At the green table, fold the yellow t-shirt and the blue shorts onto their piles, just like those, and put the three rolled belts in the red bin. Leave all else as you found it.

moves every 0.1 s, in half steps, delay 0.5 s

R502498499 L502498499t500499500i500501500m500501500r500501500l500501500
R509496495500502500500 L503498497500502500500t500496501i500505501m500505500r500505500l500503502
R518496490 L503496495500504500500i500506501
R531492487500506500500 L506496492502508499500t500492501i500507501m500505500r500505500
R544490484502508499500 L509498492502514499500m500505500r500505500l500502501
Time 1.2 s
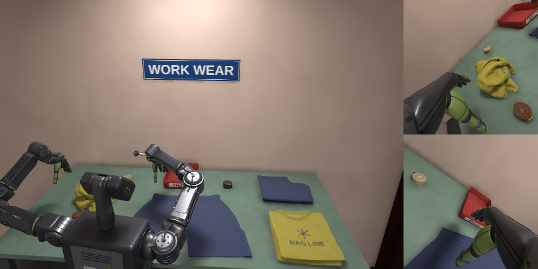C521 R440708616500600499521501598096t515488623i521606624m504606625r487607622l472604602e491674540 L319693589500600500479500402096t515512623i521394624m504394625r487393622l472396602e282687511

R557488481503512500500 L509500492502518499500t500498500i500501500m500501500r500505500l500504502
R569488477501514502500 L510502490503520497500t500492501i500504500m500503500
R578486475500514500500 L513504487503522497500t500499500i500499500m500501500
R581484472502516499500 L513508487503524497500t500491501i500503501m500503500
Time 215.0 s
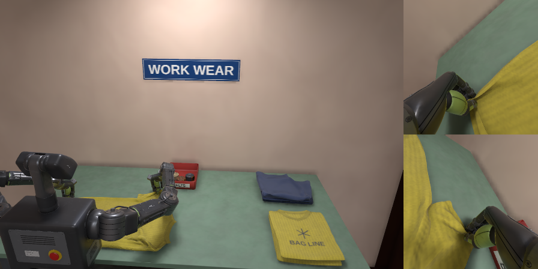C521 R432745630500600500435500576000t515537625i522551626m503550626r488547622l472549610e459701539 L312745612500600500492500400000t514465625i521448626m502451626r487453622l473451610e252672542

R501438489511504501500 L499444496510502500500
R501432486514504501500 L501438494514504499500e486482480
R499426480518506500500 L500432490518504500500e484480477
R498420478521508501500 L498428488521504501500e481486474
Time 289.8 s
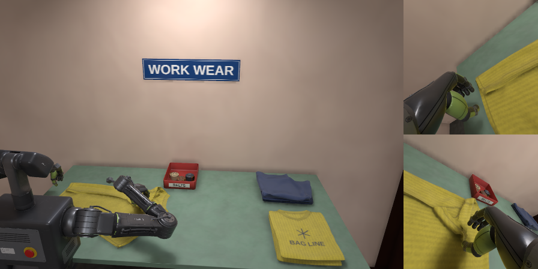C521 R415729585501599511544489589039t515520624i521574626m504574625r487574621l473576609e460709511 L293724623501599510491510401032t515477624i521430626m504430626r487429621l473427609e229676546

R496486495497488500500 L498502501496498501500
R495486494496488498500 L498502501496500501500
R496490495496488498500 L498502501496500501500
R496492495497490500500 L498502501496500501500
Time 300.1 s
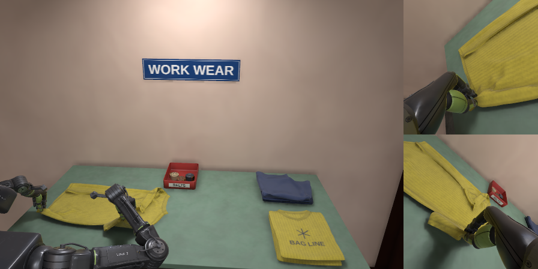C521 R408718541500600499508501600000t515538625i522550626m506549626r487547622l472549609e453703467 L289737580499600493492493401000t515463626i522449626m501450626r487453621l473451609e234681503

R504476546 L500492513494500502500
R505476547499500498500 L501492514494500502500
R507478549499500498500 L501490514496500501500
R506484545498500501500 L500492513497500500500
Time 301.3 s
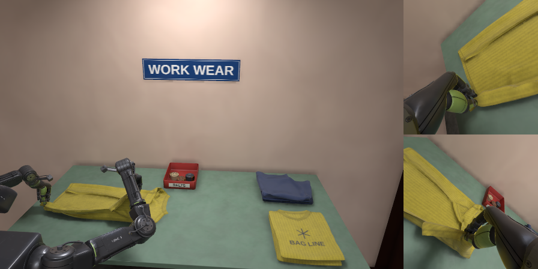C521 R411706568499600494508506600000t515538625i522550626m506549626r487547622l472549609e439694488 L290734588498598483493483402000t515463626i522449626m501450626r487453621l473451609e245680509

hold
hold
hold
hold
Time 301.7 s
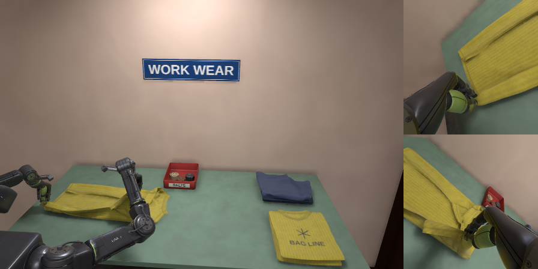C521 R411706568499600495508505600000t515538625i522550626m506549626r487547622l472549609e439694488 L290734589497598483493482402000t515463626i522449626m501450626r487453621l473451609e246680509

L499498496
R499496496 L498498494 B501500500
R498496491 L498498491 B503500500
R497498490 L497498490 B505499500
R497500490e502502499 L497500490e492494496 B506499500
R499498486e506498495 L497500487 B507499500
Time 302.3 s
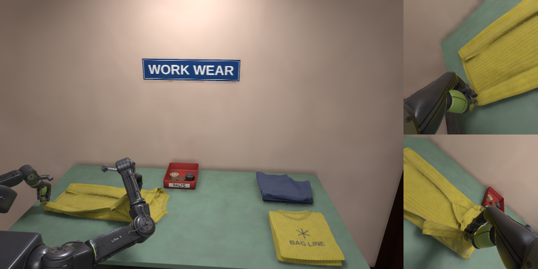C521 R411706568499600495508505600000t515538625i522550626m506549626r487547622l472549609e439694488 L290734588497598483493482402000t515463626i522449626m501450626r487453621l473451609e245680509

R498498481 L496496483 B508499500
R496498480 L495496478 B509499500
R495498478 L495498478 B509499500
R494496477 L494498477499500498500 B511499499
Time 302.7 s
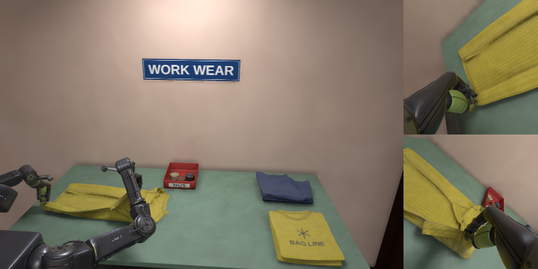C521 R411706569499600495508505600000t515538625i522550626m506549626r487547622l472549609e440695489 L290734588497598483493482402000t515463626i522449626m501450626r487453621l473451609e244679510

R494498474 L494498474 B512499499
R495498475 L494498474 B513499500
R494498474 L494500471 B513498500
R493498469 L493498469 B514498500
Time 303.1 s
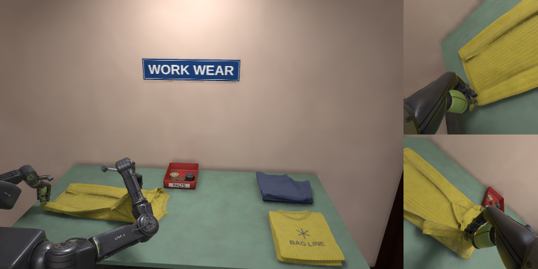C521 R411706568499600495508505600000t515538625i522550626m506549626r487547622l472549609e443695490 L290734588497598483493483402000t515463626i522449626m501450626r487453621l473451609e241678512

R493498467 L495498468 B515498500
R495498468 L495498468 B516499500
R493498469 L492498468 B516499499
R492498468 L490498466 B517498499
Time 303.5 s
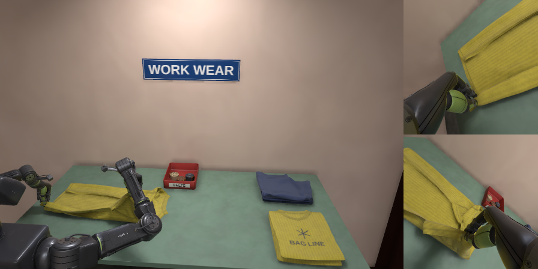C521 R411706569499600495508505600000t515538625i522550626m506549626r487547622l472549609e446696493 L290734588498598482492482402000t515463626i522449626m501450626r487453621l473451609e238679515

R492498465 L491498464 B517498500
R495498465 L494498464 B517498500
R494498464 L495498465e482496484 B517498500
R494498464 L492498465e482494484 B517498500
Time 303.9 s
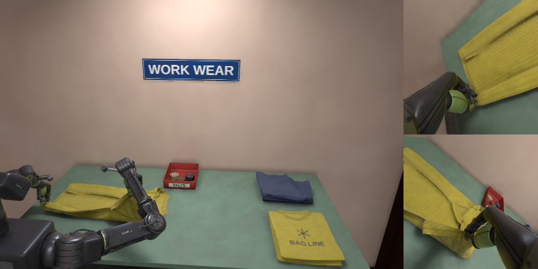C521 R411706569499600495508505600000t515538625i522550626m506549626r487547622l472549609e450697497 L290734589498598482492482402000t515463626i522449626m501450626r487453621l473451609e234679518

R492498465 L492498465e480498482 B517498500
R492498468 L492498465e486500486 B517498499
R493500467 L493502467498500501500e486500486 B516498499
R493498467 L495500468e484496484 B516498500
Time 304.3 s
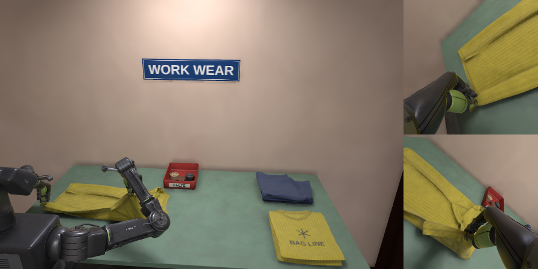C521 R411706569499600495508505600000t515538625i522550626m506549626r487547622l472549609e454698501 L290734589498598482492482402000t515463626i522449626m501450626r487453621l473451609e231679522

R493496467 L493496467e483496483 B516498500
R494498471 L493498469e483500483 B515499500
R494498471 L493498472 B514499499
R494498471 L493498472 B514498500
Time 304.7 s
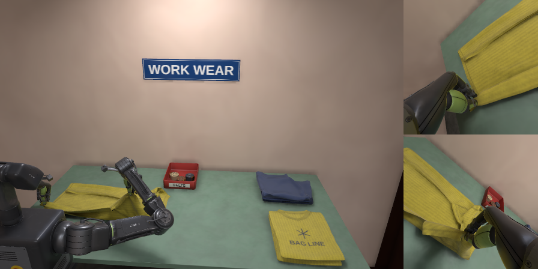C521 R411706569499600495508505600000t515538625i522550626m506549626r487547622l472549609e457699505 L290734589498598482492482402000t515463626i522449626m501450626r487453621l473451609e228678525

R496498473 L494498471 B513498500
R497498477 L497498474 B512499500
R495498478 L497498477 B511499499
R493498479499498498500 L493500479 B510499500
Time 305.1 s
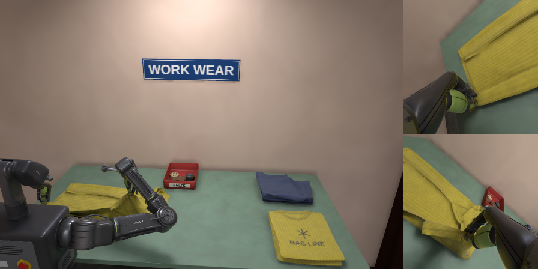C521 R411706569499600495508505600000t515538625i522550626m506549626r487547622l472549609e460699509 L290734589498598482492482402000t515463626i522449626m501450626r487453621l473451609e226678528

R496498480 L495498481 B508499500
R496498483 L497498484 B507499500
R499498486 L499498486 B506499500
R498498488 L498498488 B506500500
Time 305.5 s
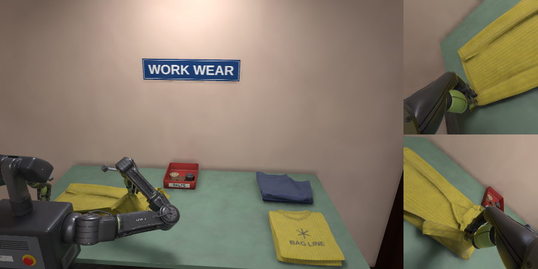C521 R411706569499600495509505600000t515538625i522550626m506549626r487547622l472549609e462699512 L290734589498598482492482402000t515463626i522449626m501450626r487453621l473451609e225678530

R498498491 L498498491 B504500500
R498498494 L498498494 B503500500
hold
hold
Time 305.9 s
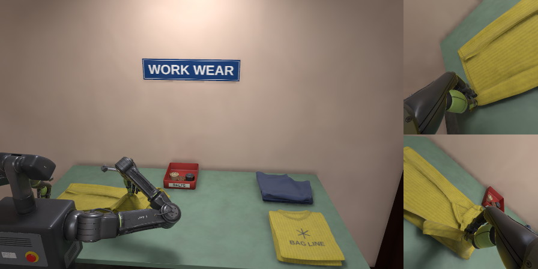C521 R411706569500600494508506600000t515538625i522550626m506549626r487547622l472549609e464699514 L290734589498598482492482402000t515463626i522449626m501450626r487453621l473451609e224678532

R500498497
hold
hold
L500498497
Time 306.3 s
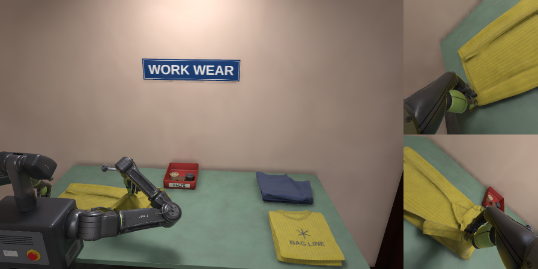C521 R411706569500600494508506600000t515538625i522550626m506549626r487547622l472549609e464698515 L290734589498598482492482402000t515463626i522449626m501450626r487453621l473451609e224678532

hold
hold
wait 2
R499498506 L501498502498500501500
R501498514497500500500e501490504 L501498504497500500500
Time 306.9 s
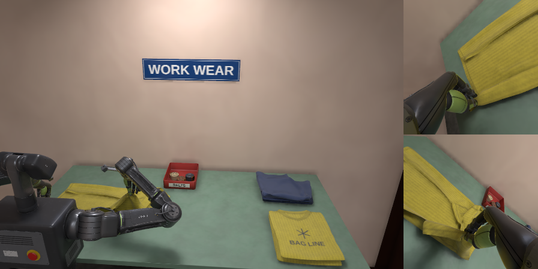C521 R411706569500600494508506600000t515538625i522550626m506549626r487547622l472549609e464698515 L290734589498598482492482402000t515463626i522449626m501450626r487453621l473451609e224678532

R505500525496500501500e501480504 L502498509494500499500
R505500532496500501500e501478507 L503498510493500501500
R505504540494500502500e496480514 L503498513491500502500
R507506546493500501500e489490522 L501498514490500503500
R505508547493500501500e483498527 L503496516488500502500
R504510546493500501500 L503498516490500500500
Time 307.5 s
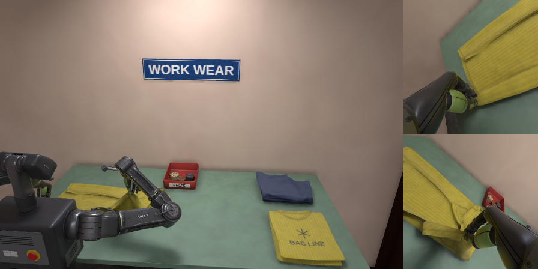C521 R411706572499600493508507599000t515538625i522550626m506549626r487547622l472549609e464696516 L290734590498598480492480402000t515463626i522449626m501450626r487453621l473451609e225678533

R504512543494500502500 L503498513490500500500
R505514540494500502500 L503498510488500502500
R506518539493500501500 L503498510490500503500
R506520539492500499500 L502500509491500502500
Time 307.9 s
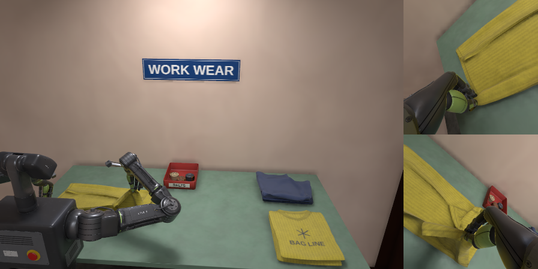C521 R413707581499599488508512599000t515538625i522550626m506549626r487547622l472549609e462694520 L291734593496596473492473404000t515464626i522449626m502450626r487453621l473451609e228678538

R503526539493500501500 L502502509490500500500
R504532536491502502500 L502504509490500500500
R504536533490502500500 L500506510491500502500
R503536532492500499500 L501506507491500502500
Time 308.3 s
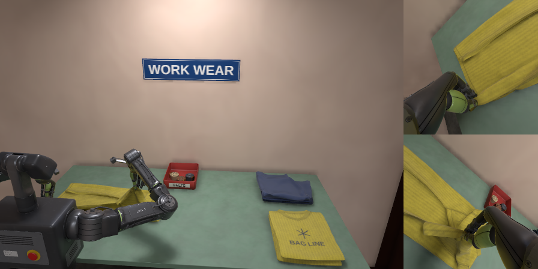C521 R414711590497598482507519598000t515538625i522550626m506549626r487547622l472549609e458695525 L291734596495594465493465407000t515464626i522449626m502450626r487453621l473451609e232677542

R503536529493500501500 L501506507491500502500
R503538526493500501500 L501506507490500500500
R502540522493500501500 L501508507490500500500
R502540519493500501500 L501508507491500502500
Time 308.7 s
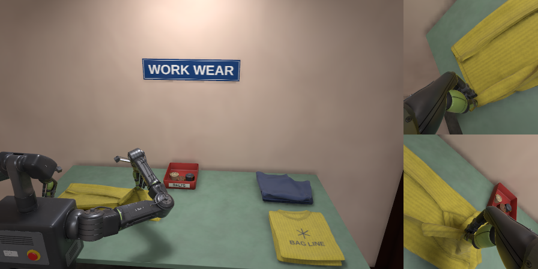C521 R415716597496597476508525597000t515538625i522550626m506549626r487547622l472549609e454696529 L292735598495591459493459409000t515464626i522449626m502450626r487453621l473451609e234677544

R501536517494500502500 L501508504493500501500
R502532512496500501500 L500506503493500501500
R501526507497500500500 L500504503
R501518504 L501502502497500500500
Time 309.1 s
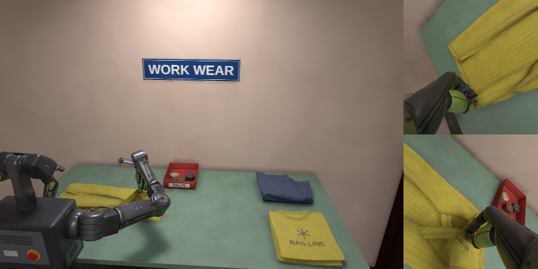C521 R416726604496595468507532594000t515538625i522550626m506549626r487547622l472549609e449698534 L292737600494587452494451413000t516464626i522449626m502450626r487453621l473451609e239678548

R501506502500500500500
R499500498
hold
hold
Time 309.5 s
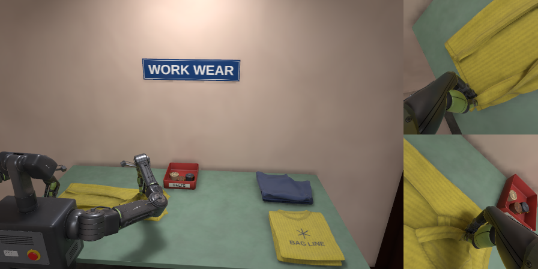C521 R416734608495593464507537593000t515538625i522550626m506549626r487547622l472549609e446700535 L292739601493584447494446416000t516464626i522449626m502450626r487453621l473451609e241679550

hold
hold
R501500504 L498500501
R502504512 L500500503
R501506514 L500502503498500501500
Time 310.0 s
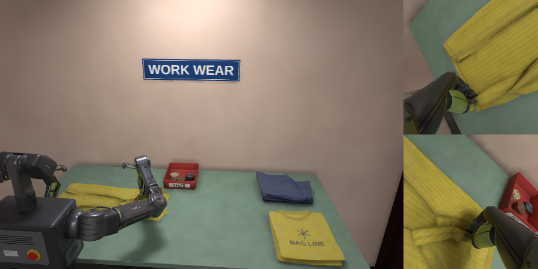C521 R416736608495593463507537593000t515538625i522550626m506549626r487547622l472549609e446701536 L292739601493584446494446416000t516464626i522449626m502450626r487453621l473451609e242679550

R502506512 L500502503
R502504506
hold
hold
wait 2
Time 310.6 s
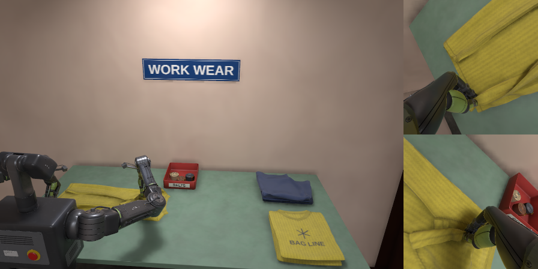C521 R416737611495593463507537593000t515538625i522550626m506549626r487547622l472549609e444701537 L292740602493584446494445417000t516464626i522449626m502450626r487453621l473451609e243680551

R499498498498500501500t503529487i498485493m499494496r500502500l499502500 Lt503467485i497517492m503507496r500498501l499498500
Rt502512495i499499499m499505499r500507500l499507501 Lt501485493i499501499m502497498r499489501l498489501
R499496498500500500500t501490500i501515501m498516500r499518501l499520501 Lt500507499i499487501m500482501r499479501l498482501
Rt501483500i502519500m499521501r500519501l500522500 Lt500516499i500485499m501480500r500478500l500481500
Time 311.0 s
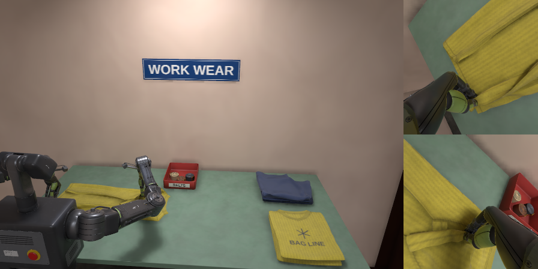C521 R416738612495593463507537593000t515538625i522550626m506549626r487547622l472549609e444701537 L292740602493584446494445417000t516464626i522449626m502450626r487453621l473451609e243680551

Rt500479500i502519499m499517500r501514500l501514499 Lt499521500i499481498m501482499l501488499
Rt500488500i501511499m500510500r501508499l501506499 Lt499513500i500488499m501491499r501493499l501493499
Rt500496500m500503500r500506499l501504499 Lt500504500i500494500m500497500l501495499
Rm500501500
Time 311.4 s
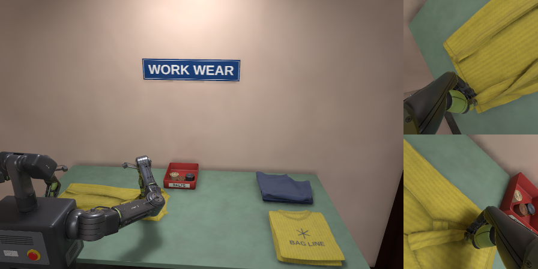C521 R416738612495593463507538592001t515539624i520555626m505555625r487554622l471557610e443701538 L292740602493584446494445417002t516461624i522445626m503444625r487443622l471441610e243680551

Ri499499500r500503500 Lm500501500
Ll500499500
hold
hold
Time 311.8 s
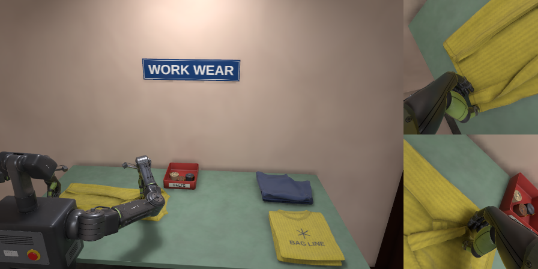C521 R416737612495593463507538592037t515521624i521573625m504572625r488569622l472572610e443701538 L292740602493584446494445417037t515480624i521428625m504427625r487428622l472428609e243680551

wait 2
L500498500
L500498500503500500500
R500498500
R500498500503500500500 L500498500503500500500
R500498500 L500498500504500499500
R501498502504500499500 L500496500504500499500
L501496502507500499500
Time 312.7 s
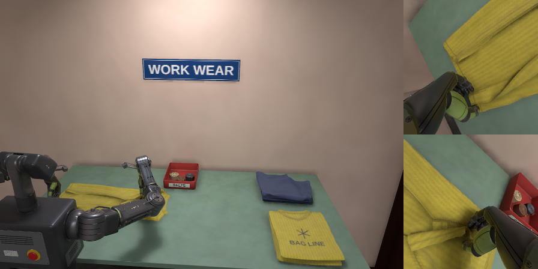C521 R416737612495593463507538592036t515521624i521572625m504573625r487573621l473575609e443701538 L292740603493584446494445416036t515479624i521427625m504428625r487428622l473425609e243680551

R501496502504500499500 L501498504507500499500
R501496502 L500498503507500499500
R500498503504500499500 L500498503507500499500
R500498503506500501500 L500498503509500498500
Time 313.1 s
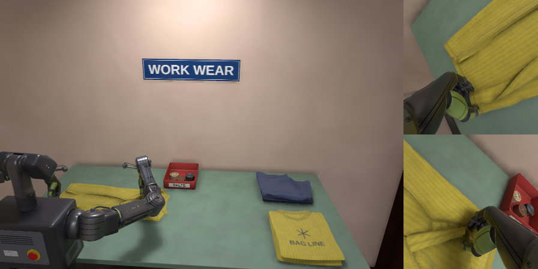C521 R416738612495593464507537593036t515521624i521572625m504573625r487573621l473575609e443701537 L292740603493585448494447415036t515479624i521427625m504428625r487428622l473425609e242680550

R500498503506500501500 L500498503509500498500
R500496503504500499500 L501498502507500499500
R500498503504500499500 L501498502507500499500
R500498503504500499500 L500498503507500499500e499492498
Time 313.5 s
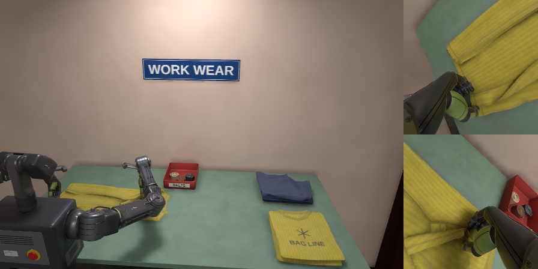C521 R417737613496594466507534594036t515521624i521572625m504573625r487573621l473575609e444701537 L292740604493588452494452413036t515479624i521427625m504428625r487428622l473425609e241680549

R501498502504500499500 L500498503507500499500e496496498
R501496502504500499500 L500498503507500499500e497500497
R501498502504500499500 L500500503507500499500
R500500503504500499500 L500498503509500498500
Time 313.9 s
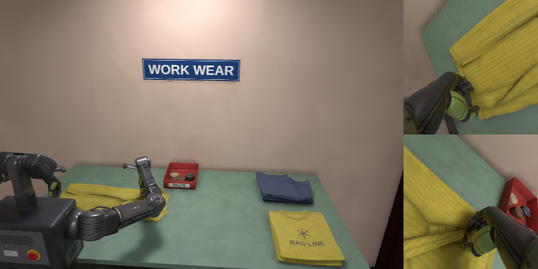C521 R416737614496595470507530595036t515521624i521572625m504573625r487573621l473575609e444702537 L292740605494590457493457410036t515479624i521427625m504428625r487428622l473425609e239680548

R500496503506500501500 L501494504509500498500
R500496503506500501500 L500498503507500499500
R500498503 L500500503507500499500
R500498503504500499500 L500498503507500499500
